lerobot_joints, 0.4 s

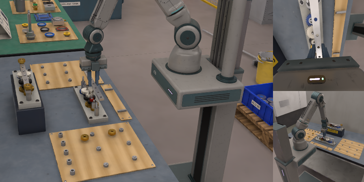R joints 22 33 19 124 -24 26 -77, 465 -43 102, 0 0 -100, -100 -5 0, 20. Torso joints 580. Base. Camera 768 1485 870, -28 -84 -46, -96 29 5
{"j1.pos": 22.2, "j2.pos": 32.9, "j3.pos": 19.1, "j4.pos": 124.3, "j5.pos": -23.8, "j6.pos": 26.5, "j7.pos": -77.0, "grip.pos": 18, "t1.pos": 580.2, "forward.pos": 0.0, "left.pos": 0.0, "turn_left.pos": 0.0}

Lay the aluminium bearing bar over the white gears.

{"j1.pos": 21.4, "j2.pos": 34.8, "j3.pos": 18.9, "j4.pos": 121.3, "j5.pos": -24.0, "j6.pos": 27.4, "j7.pos": -76.9, "grip.pos": 0, "t1.pos": 580.2, "forward.pos": 0.1, "left.pos": 0.0, "turn_left.pos": 0.0}
